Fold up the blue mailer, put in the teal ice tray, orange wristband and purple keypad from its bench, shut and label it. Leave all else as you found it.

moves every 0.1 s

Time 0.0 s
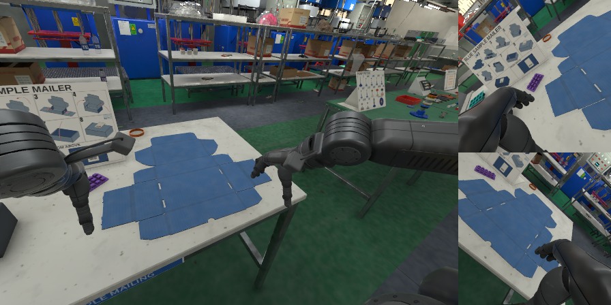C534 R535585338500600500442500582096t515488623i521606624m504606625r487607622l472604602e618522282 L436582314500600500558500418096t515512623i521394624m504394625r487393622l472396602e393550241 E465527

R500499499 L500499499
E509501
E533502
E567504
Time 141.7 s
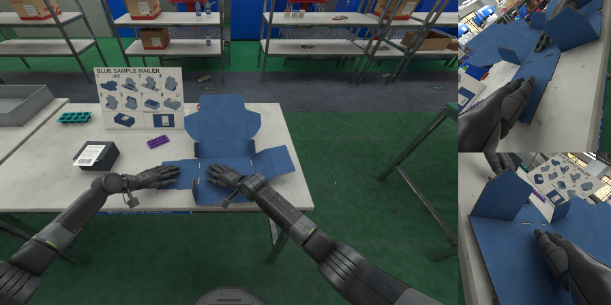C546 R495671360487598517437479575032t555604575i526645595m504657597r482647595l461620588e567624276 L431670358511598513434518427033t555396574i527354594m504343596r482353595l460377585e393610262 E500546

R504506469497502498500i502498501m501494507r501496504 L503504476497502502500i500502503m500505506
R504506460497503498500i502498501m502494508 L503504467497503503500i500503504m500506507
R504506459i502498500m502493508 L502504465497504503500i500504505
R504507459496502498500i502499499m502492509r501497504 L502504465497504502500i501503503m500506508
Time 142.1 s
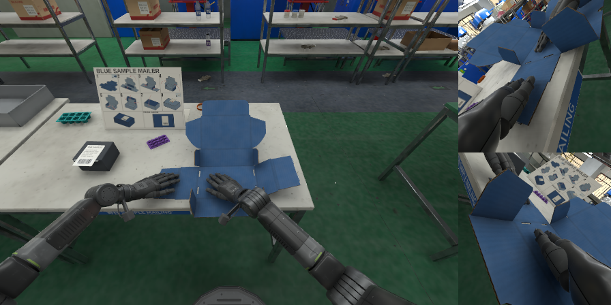C546 R496671345487598517440479577031t555604575i527645595m504656599r482646596l461620588e570629264 L432670346511598513432517429032t555396574i526355595m504343597r481353596l460377585e388609254 E500546

R504507460496502498500i502500498r501496505 L502505467496504502500m501506508r501503504
R503507460496503498500i501501497m502492509 L502505467496504502500i501503504m501508509r501503504
R503507460i499499502m502492508 L502505466i501505505m501510511r502503504
R504507460496502497500i499500502m502491509 L502505466497503502500i502505505m501510512r502505505
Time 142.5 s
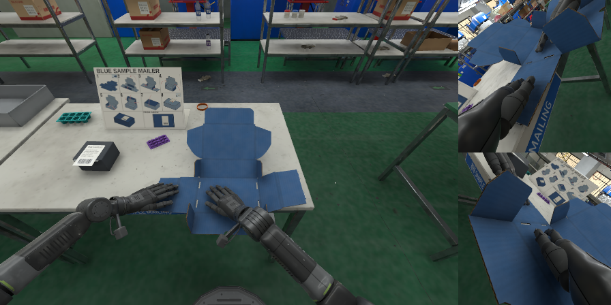C546 R496671330488598518443478579031t555604575i528645594m504655600r483645597l461621588e572633250 L433670334512598513430518431031t555396574i526356596m504344599r482354597l460377585e383606245 E500546

R504508462496502497500i499500502m502492507 L502506468497504502500i502505505m501510512
R504508475i499499502m502491509 L502506478m501511512
Rm502492507 Lr501504503
Rm502490509 Lm501511511
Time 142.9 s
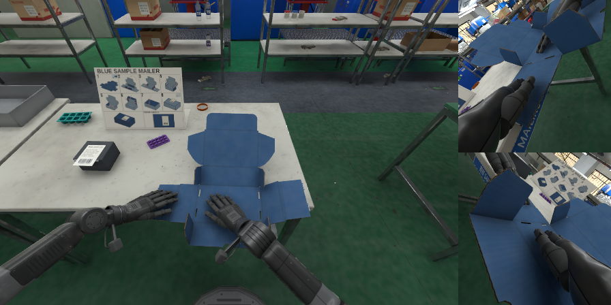C546 R497671323489598518444478580031t555604575i527645595m504655599r483645597l461621588e573634242 L433670328513598514428519433030t555396574i527357598m504346601r483356598l460377585e380603240 E500546

Ri499498502 Li501503503r501504503
Rm501492507r500496505 Lm501510510r501502502
R503507500i499498502m501492508 L500507497495499503500r501501502
R503507503496498498500i499498503 L500507497495497503500m502510510r501500501
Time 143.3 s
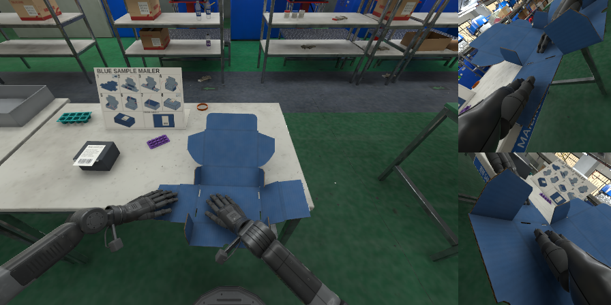C546 R497671323488598518444478580030t555604575i527644596m505654599r483645597l460621588e573634242 L433670328513598513429519432030t555396574i527358598m505346601r483356598l460377585e380603240 E500546

R504507505496497498500m501489512r500497504 Lr500502502
R504507506r500496504 L500505498i500502503m500511511r500502503
R503507505495499498500r499495505l500499501 L502496500r499504504
Ri499498502m499492509r499495505l500502497 L504486503i500501502r499503504
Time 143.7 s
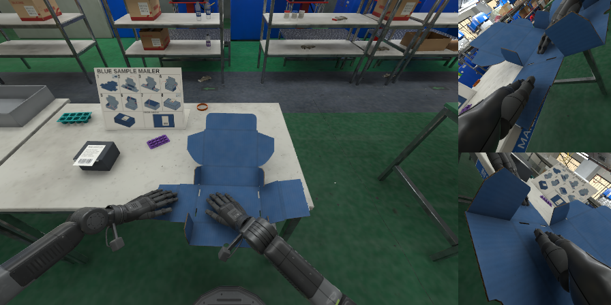C546 R497671325487597519442477578028t555604575i527643598m506652602r483643599l461620589e575633245 L434668328512599512430517430027t555396574i528359600m504349605r483359601l460377585e380602240 E500546

Rm499492509r498498502 L503480504497500503500i499500500r499500500
Ri500499500 L502478503497500501500i499498497m500507506r499497497
Rm498491510r498498501 L503479503494501495500i499498497m500495495r500497496
Rm498490511r499499501 L503481504491502489500m499491492
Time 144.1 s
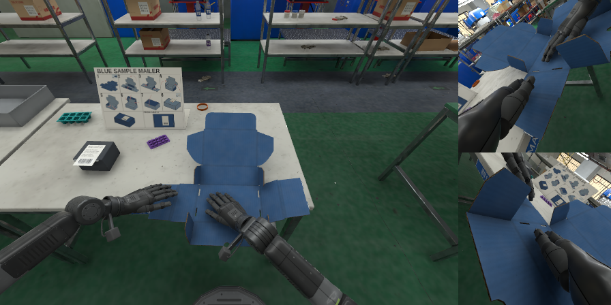C546 R497671325487597519441477578029t555604575i526643597m505654602r482644598l461621588e575633245 L435660328516599506430515430026t555396574i527357597m505353609r482356598l460377585e378599242 E500546

Ri500499502m498490510r499499501 L504482506489502486500i500499499m499491492
Ri500498502 L504482507489501485500m500496495
Ri501499501 L504482507489501485500m500499498
Ri501500500 L504482506489502485500
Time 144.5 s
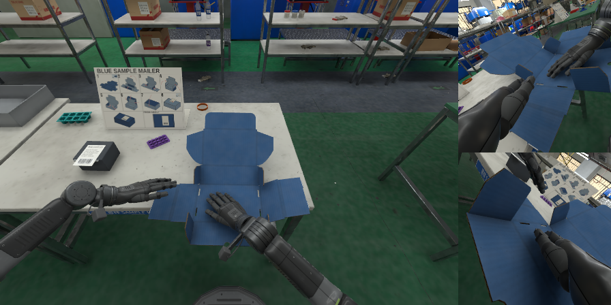C546 R497671325487597519441477578029t555604575i526643597m505654602r482644598l461621588e575633244 L437652330537592490432519429028t555396574i527356597m504349605r483356597l460377585e379600246 E500546

Ri501499501 L506482507489502485500m500501500
Rr500499501 L507483508489502485500m500501500
Ri501499501 L510483512489503485500m500496495
Ri501500501m498489511r500499501 L514484516490504485500
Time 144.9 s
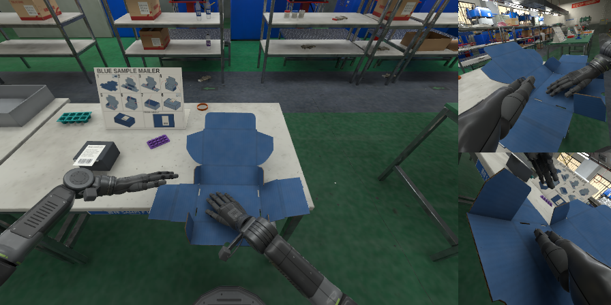C546 R497671325487597519441477578029t555604575i527643597m505654601r482644598l461621588e575633245 L441644333555580475434523428027t555396574i527356597m504351607r483356597l460377585e383603253 E500546

L522485523491506486500
L528486529492508486500
R503508500i500500499m498489511 L532486533493509486500m500497496
Ri500500499m497489511 L533488533493508486500m500501500
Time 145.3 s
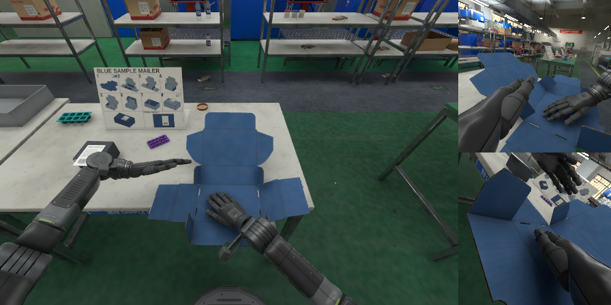C546 R497671325487597519441477578029t555604575i527644597m505654601r482644598l461621588e575633244 L453637344567563460432530433028t555396574i527356597m504350606r483356597l460377585e396608271 E500546

L536494530494508487500
Ri500499501m497489512r500500501 L538502524495506489500m500496495
Ri500500501 L537514513497504493500
Ri500499502 L532522502
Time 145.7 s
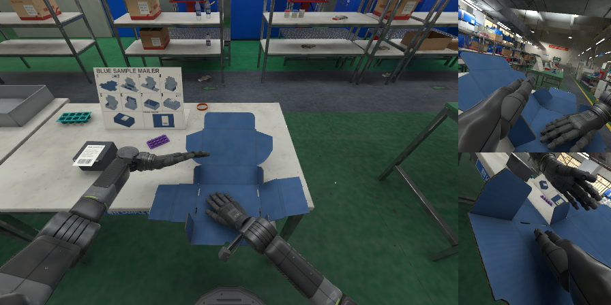C546 R497671324487597519441477578030t555604575i527644596m504655601r482646597l461621588e575633244 L468640351571550450431535437028t555396574i527356597m504350606r483356597l460377585e413608287 E500546

Ri499499501m497490511r501497503l500499501 L519517498499500500500
Rm497489511r501496504l499502497 L506507499m500501500
Rm498488512r501497503
Rm498487512r501500500 Lm500496495
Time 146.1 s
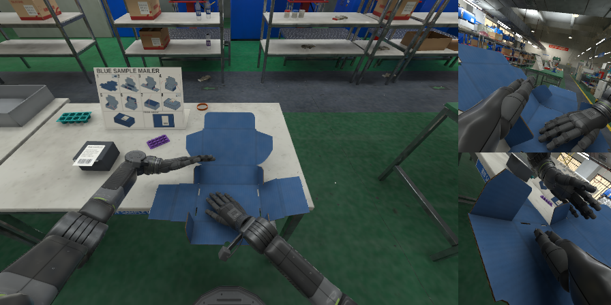C546 R497671325487597519441477578030t555604575i526644596m504654601r482645598l461620588e575633244 L471643351571550450431535437027t555396574i527356597m504353609r483356597l460377585e417609288 E500546

Rm498489511r501500500 Lm500494493
Rm498488512
Ri500499501m498487512r501499500 L501500501
L502500501m500501500
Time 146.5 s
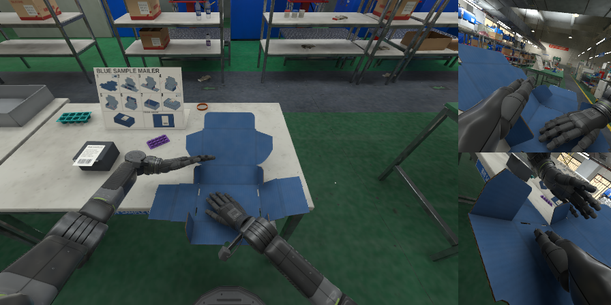C546 R497671325487597518441477578030t555604575i526644596m504654601r482645597l460621588e575633244 L471643351571550450431535436028t555396574i527356597m504349606r483356597l460377585e417609288 E500546

Rm498486513
Ri501499502 Lm500497495
Rr500501500
Rm499486514
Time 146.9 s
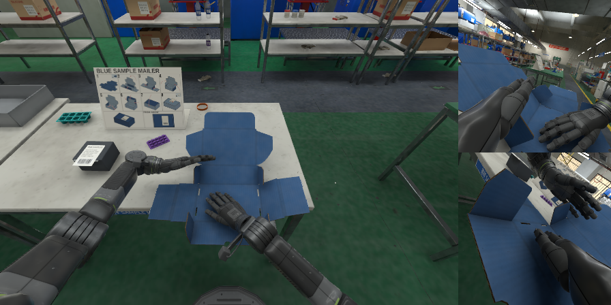C546 R497671325487597518441477578030t555604575i527644597m504654601r483646596l460621588e575633244 L471643351571550450431535436028t555396574i527356597m504350607r483356597l460377585e417609288 E500546

Ri500499501r500499501 L500502499
Rr500499501 L500506496
Rm499485514 L501510493
Rl500499501 L501511491
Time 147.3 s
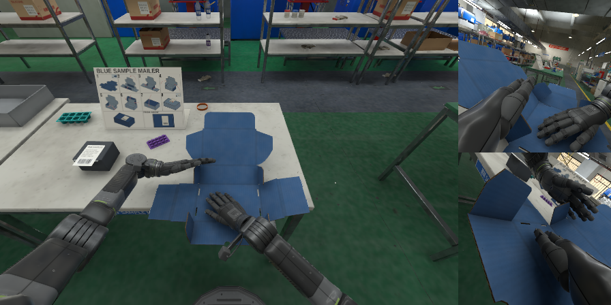C546 R497671325487597518441477578030t555604575i527644597m504654601r483645597l460621588e575633244 L472646348571550450431535436028t555396574i527356597m504350606r483356597l460377585e417610287 E500546

Rl500502497 L500509489504502500500m500501500
Rm499485514 L498507486511505500500m500497496e491503491
L497508481515508501500m500496495l499501501e489504489
R503508498 L495509479516509500500
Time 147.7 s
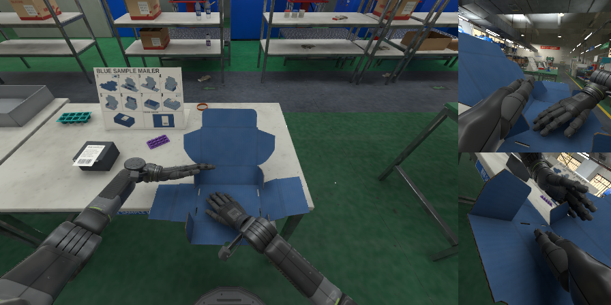C546 R497671325487597518441477578029t555604575i527643597m504654601r483645597l461620588e575633244 L470648343567559455426545449028t555396574i527356597m504350607r483356597l461375582e414612283 E500546

L495510477514510500500l499503503
Rm499485515 L495511477511511501500l499504504
L496513478508510501500
L498514479505506501500l498504505
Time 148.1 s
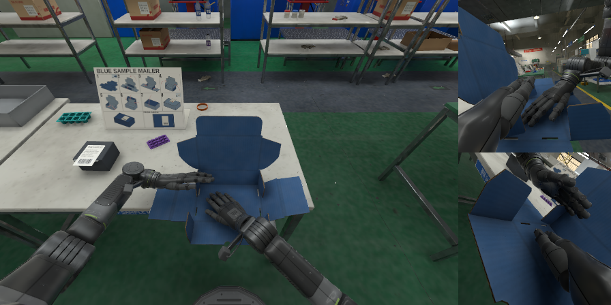C546 R497671325487597518442477578030t555604575i527644597m504654601r483645597l461621588e575633244 L468652335561567458421553468028t555396574i527356597m504350606r483356597l461375582e411614279 E500546

Rm499485514 L499515480502503501500l498504505
Rm499484515 L500516483
Ri500499500 L500515488l497504505
Rm499485514 L500513493495501502500
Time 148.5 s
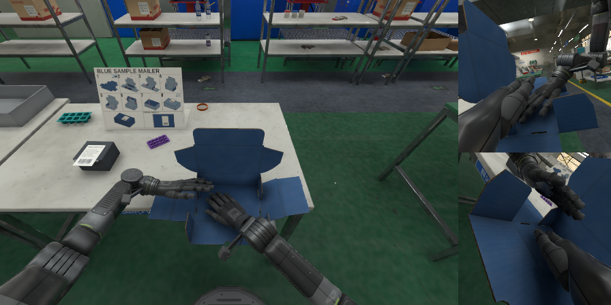C546 R497671325487597518442477578029t555604575i527643597m504654601r483645597l461621588e575633245 L468655330561569461421555472028t555396574i527356597m504350606r483356597l461372579e409616274 E500546

L500511495l496506508
Rm500485514 Ll496508510
Ri501500500m500484514 Ll496510512
Re494501501 Ll496512514
Rm500484515e485504492
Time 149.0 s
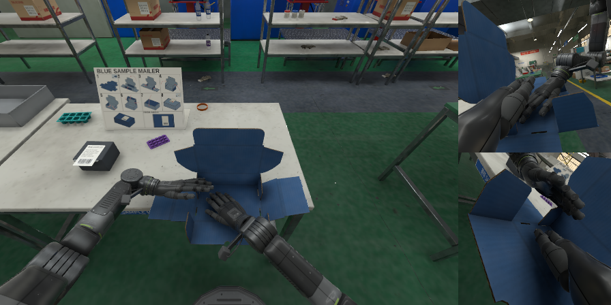C546 R497671325487597518442477578029t555604575i527643596m504654601r483645597l461621588e574633244 L468654330561569461421555473028t555396574i527356597m504350606r483356597l461373580e409616273 E500546

Ri500500501e477506485 Ll496511511
Ri499500501m499484515e472505483 Ll496511512
Re476503487 Ll497512513
Rm499483515 Ll497512513
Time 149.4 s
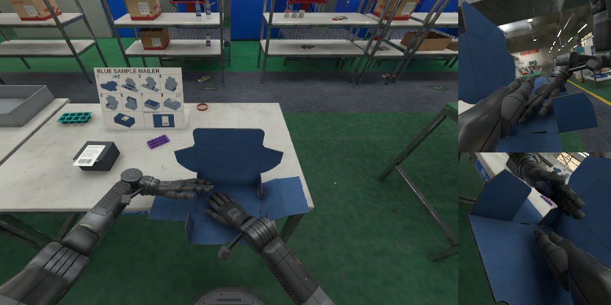C546 R497671325487597518442478578030t555604575i527644597m504654601r483645597l461621588e565635237 L468654330561569462421555473028t555396574i527356597m504350606r483356597l460375582e409616274 E500546

Rl500499501
Rl499502497 Ll497513513
Rm500483515 Ll497513512
Rm500483516 Ll497513512
R502502500e501500509
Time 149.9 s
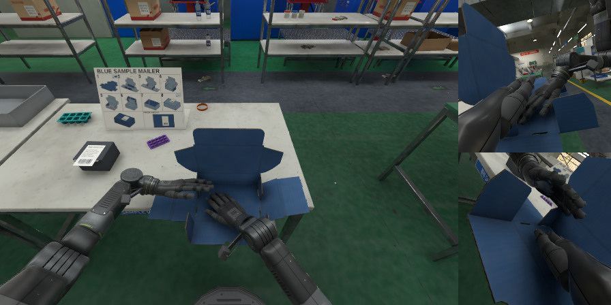C546 R497671325487597518442477578029t555604575i527643597m504653601r483645597l460621588e565635237 L468654331562569462421556474028t555396574i527356597m504350606r483356597l461378585e409616274 E500546

R499490504e507499520
R502481500e516497523 Ll496511510
R509478489m500486511e521496509
R520474480498498499500m500495504
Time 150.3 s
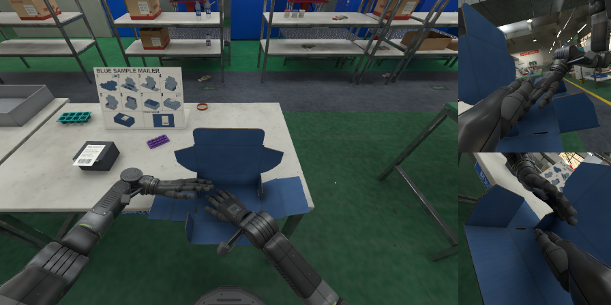C546 R498664323489598516441481579021t555604575i527643597m504638616r483645597l460621588e571634241 L468654330562569462421556474028t555396574i527356597m504350606r483356597l461378586e409616273 E500546

R529467477501493501500m500510492
R533465475502489503500m500514488 Lm500501500
R531468473501487505500m500513487 Lm500497496l495511510
R522476470499485507500m500507492 Lm500496495
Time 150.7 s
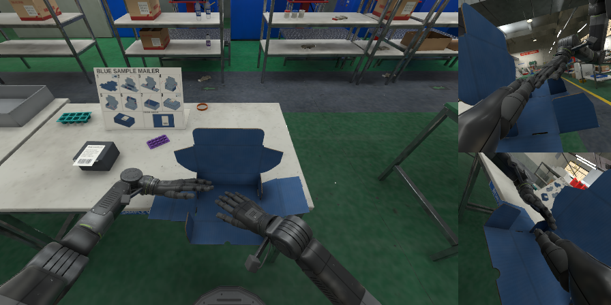C546 R508652314485597516434477571026t555604575i527643597m504648608r483645597l460621588e590628238 L468654331562569462421556474027t555396574i527356597m504352608r483356597l460378586e409616273 E500546

R509487469497483508500 Ll496510509
R501497468496482509500 L500514494
R496502469495483509500l500499501 L500515494
R494504469495483509500l500502497
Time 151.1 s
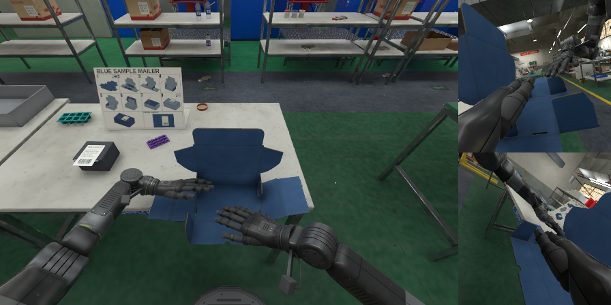C546 R511648298469595506420470552029t555604575i527643597m504653602r483645597l460620589e607619237 L468654330562569462421556474028t555396574i527356597m504350606r483356597l460377585e409616273 E500546

R494504469495483509500 Ll496511511
R493508470496484509500 L500514494
R489517469498486509500e506495499
R483530474502493507500 Ll497513512
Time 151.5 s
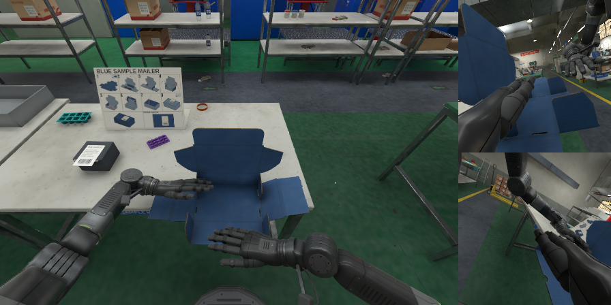C546 R507651284457590493414462534029t555604575i527643597m504653602r483645597l461621588e613613238 L468654330562569463421556474028t555396574i527356597m504350606r483356597l459376583e409616273 E500546

R479542484507503505500
R477550492510510503500 Ll497513512
R476552495511512502500
R475552495512512502500
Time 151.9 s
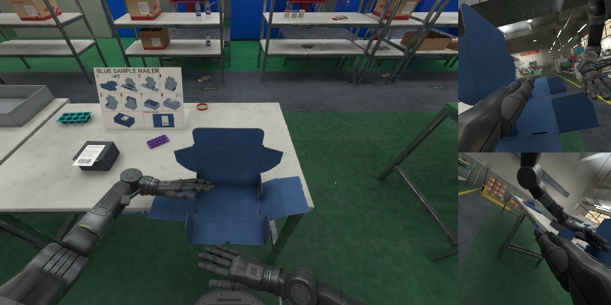C546 R498671279452587508420453537029t555604575i527643597m504653602r483645597l461621588e604620229 L468654330562569463421556474028t555396574i527356597m504350606r483356597l460377585e409616273 E500546

R475552495512513503500
R478541501510510502500
R481520510
R481504517
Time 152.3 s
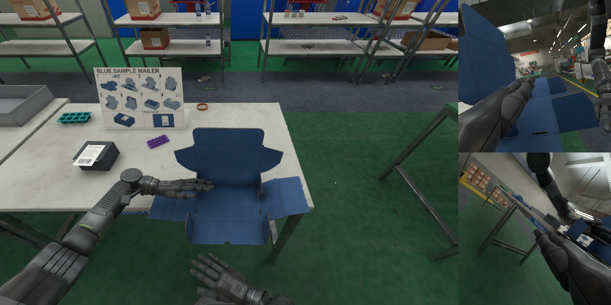C546 R489687279452584526426445540029t555604575i527643597m504653602r483645597l461621588e594626232 L468654331562569463421556474028t555396574i527356597m504350606r483356597l460377585e409616273 E500546

R482499519500501500500
R482498517
R482497516
R485490512
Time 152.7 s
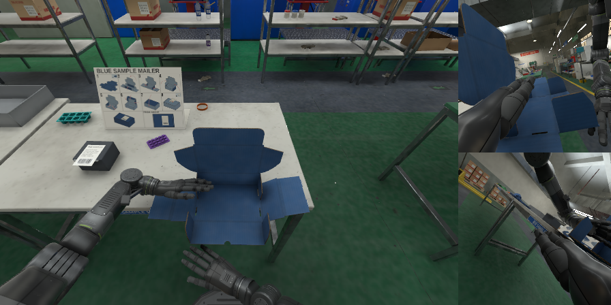C546 R480686287452584527427445540029t555604575i527643597m504653602r483645597l461621588e585630232 L468654330562569463421556474028t555396574i527356597m504350606r483356597l460377585e409616273 E500546

R492482504e478503468
R498476498499500498500e476500456
R501474499498500496500e474499458
R503475504497500494500l500499501e473499468
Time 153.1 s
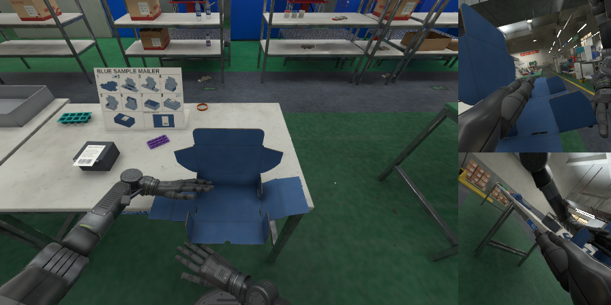C546 R478678287454585525425448541029t555604575i527643597m504653602r483644598l461621588e575631217 L468654331562569463421556474028t555396574i527356597m504350606r483356597l460377585e409616273 E500546

R504476509496500494500l499502497e476500480
R504477514496500494500r498501499e484501496 Ll497512512
R504480518497501494500e491504509
R503483522497501495500l499504495e497505518
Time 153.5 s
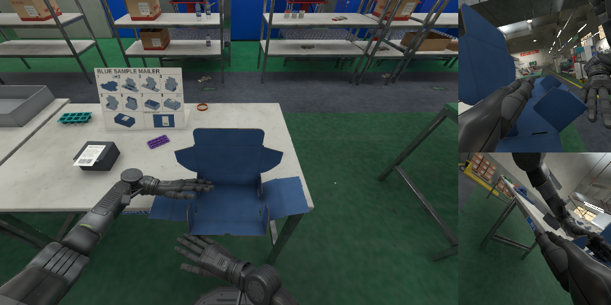C546 R480670290461590521421456543029t555604575i527643597m504653602r484645597l461620589e568632214 L468654331562569463421556474028t555396574i527356597m504350606r483356597l460376584e409616274 E500546

R502487524l498504494e502506525 Ll497514513
R501490524499500499500l497504493e507505529 Ll497515514
R501495522r501500500l495504493e510504530
R500498518l495504493e508502524 Lm500501500l497512511
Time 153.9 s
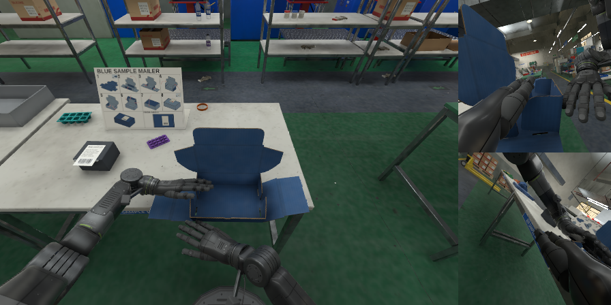C546 R481665299466592520419460544029t555604575i527643597m504653602r482645597l464621588e570634225 L468654331562569463422556474028t555396574i527356597m504350606r483356597l460377586e409616274 E500546

Rl494503493e504500513 Lm500497496
Lm500496495l497512510
Rl494501494
Rl493503494
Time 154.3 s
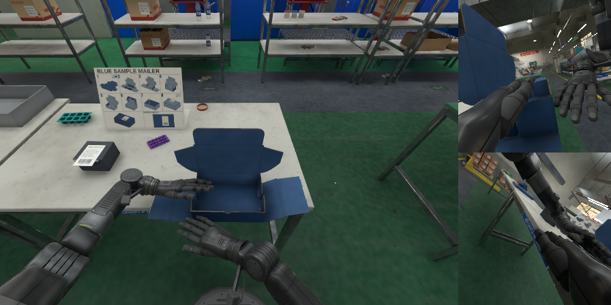C546 R481666301466592519419461544029t555604575i527643597m504653602r483645597l462623583e572634228 L468654331562569463421556474028t555396574i527356597m504350607r483356597l460378586e409616274 E500546

Rl494501497 L500516496494500503500
Rl494501498 L500518499500500503500
Rl494501499 L500520501505500504500
L500520503507499504500l496511510
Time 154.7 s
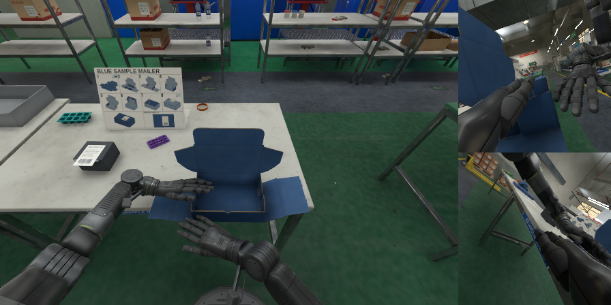C546 R481666301466592519419461543029t555604575i527643597m504653602r483645597l461623582e572634228 L468656332561573470421558480028t555396574i527356597m504350606r483356597l460378586e409617273 E500546

Rl494501499 L499520504507499503500l496511510
Rl494501499 L500519505508499503500
Rl495501499 L500519506508498503500
L499519507508498503500
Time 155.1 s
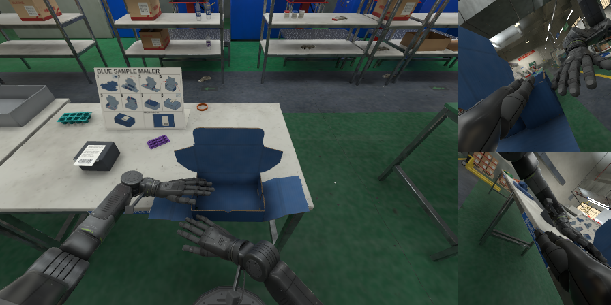C546 R481665301466592520419461543029t555604575i527643597m504653602r483645597l459623584e572634228 L468660336561579487420560492028t555396574i527356597m504350606r483356597l460379586e410618272 E500546

Rl495502498 L499518505505498502500l497510509
Rl496501498 L499515502500499502500t502501501l497509509
Rl497500499 Ll497508507
Lt502502503l498507507
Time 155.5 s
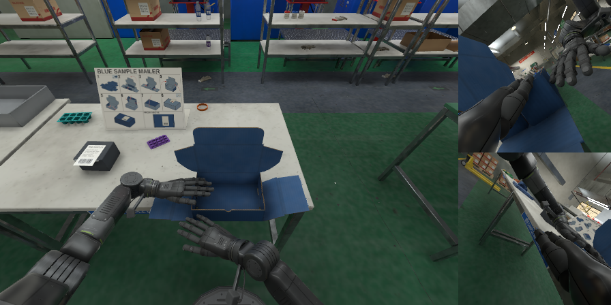C546 R481665301466592520419461544029t555604575i527643597m504653602r483645597l459623584e572634228 L468661338561579496421561497026t555395571i527356597m504350606r483356597l459379588e410619271 E500546

Rl498500500 Lt500501503l498509508
R503497492 Lt500502504l498508507
R510493472499500500500l498500500
R520485465498501499500l501500501 Lt501503505l498508507
